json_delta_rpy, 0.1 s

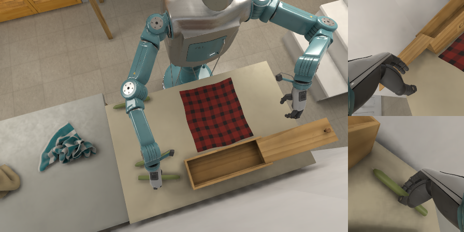R 731 -413 855, 0 0 -100, 97 -24 0, 15, tips 15 30 124, 21 60 126, 4 61 125. L 590 237 975, 0 0 -100, -100 1 0, 49, tips 15 -15 124, 21 -79 125, 4 -79 125. Base. Camera 712 -326 1812, -26 7 -96, 27 96 0

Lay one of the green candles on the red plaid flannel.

{"right": {"position": {"x": -1.0, "y": 0.3, "z": 6.2}, "grip": 0.01}}
